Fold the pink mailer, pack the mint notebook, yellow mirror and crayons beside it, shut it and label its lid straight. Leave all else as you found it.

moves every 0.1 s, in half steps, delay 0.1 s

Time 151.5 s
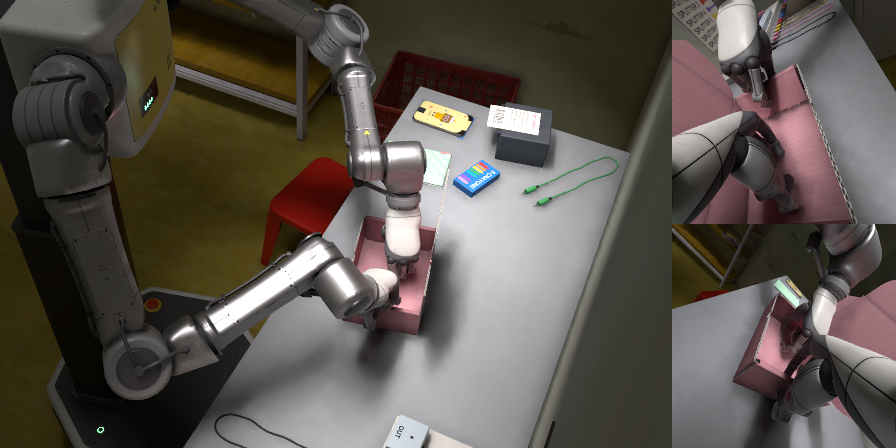C548 R531815478518598495543496590007t518541621i517581627m507548570r489545563e433777427 L539822513499599517490483598016t516473622i518427623m507453580r489456571e509754611

R498504502502500500500t503524488m500500499r500501499 Li497484506
R499502504504500499500t504532484i503478487r500501498
R499502504t504532484m500500499
R499502504504502499500t504530486m500500499
R501502506504502499500t504529485i504478489
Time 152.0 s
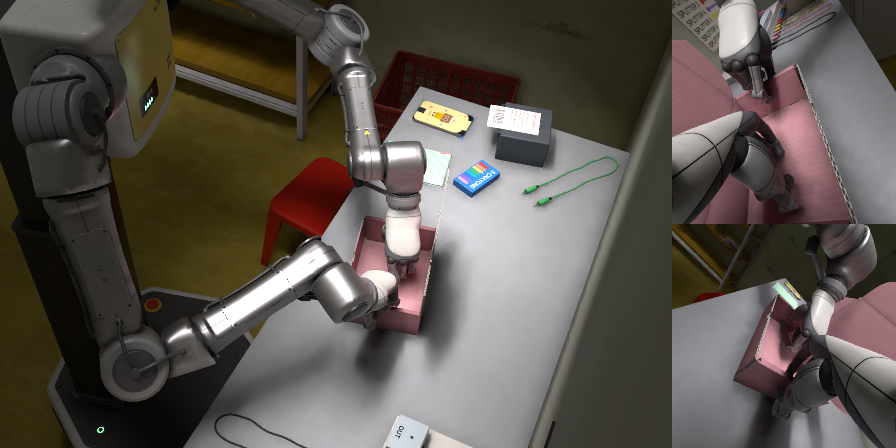C548 R531815478519598498543494590001t519545621i517575625m507548569r489547560e432776426 L539822513499599517490483598016t516473622i518427623m507453580r489456571e509754611

R501502506t504529484
R501502506504502499500t504529484i504479490 Li497483505
R501502504t504529484
R501500504504502497500t504529483
R501500504504502497500t504529483m500500499
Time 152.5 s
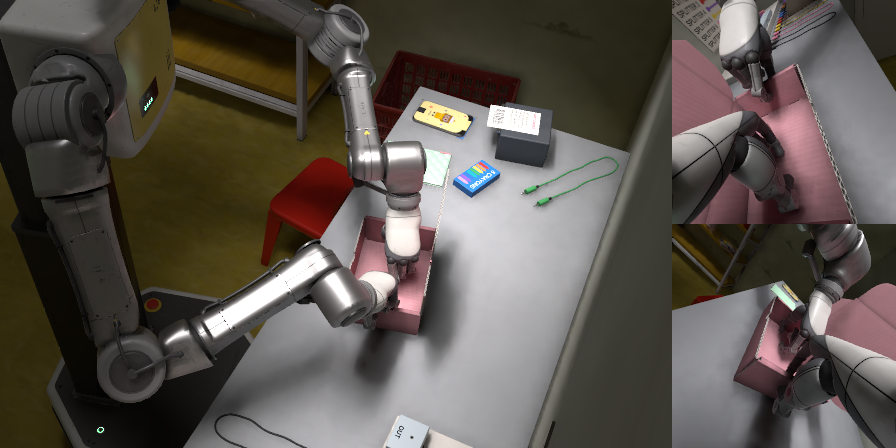C548 R531815477519598501543491590000t519546622i517575625m507549568r489547560e431776426 L539822514499599517490483598017t516473622i518427623m507453580r489456571e509754611

Rt504529483 Li497483506
R501498506504502499500t504529483
Rt504529483
R501498506t504529482i504479491
Rt503529482
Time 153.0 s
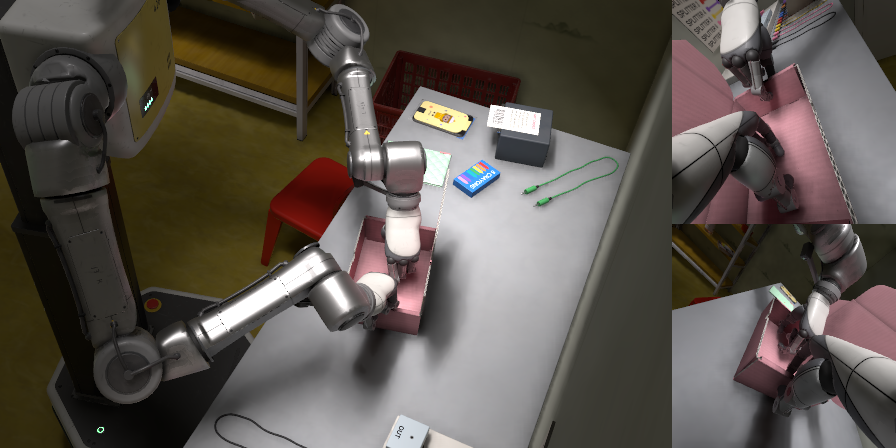C548 R531815477521598503543488590000t519547622i518575625m507549568r489547560e430777426 L539822514499599517490483598017t516473622i518427623m507453580r489456571e509754611

Rt504530481i503479491
Rt504530480
Rt503529481
Rt504529481
Rt504529481
Rt504530481i503480492
R501498506506502499500t504530481
R501498504510502498500t504530480
R500498502514502498500t504530480
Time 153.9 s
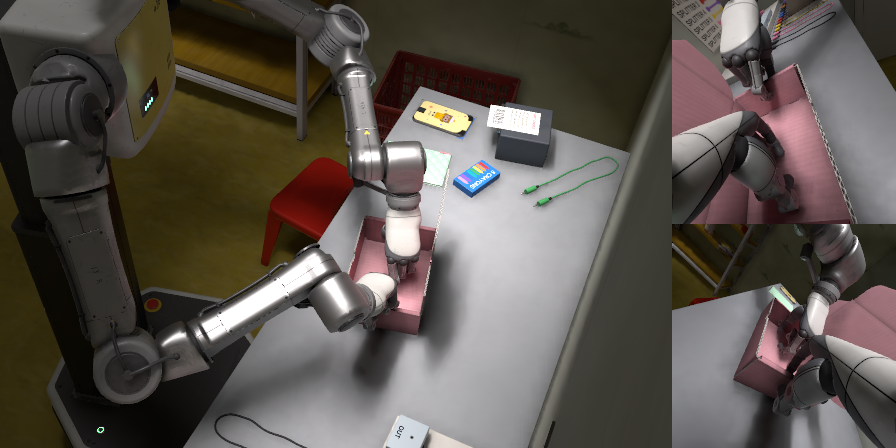C548 R531815477521598505543486589000t519547622i519575625m507549568r489547560e429777425 L539822514499599517490483598017t516473622i518427623m507453580r489456571e509754611

R500498502514502498500t504530479
R500498502514502498500t504530479
R500498502514502498500t504530479i502479491
R500496500514500498500t504530479
R500496500514500498500t504530480
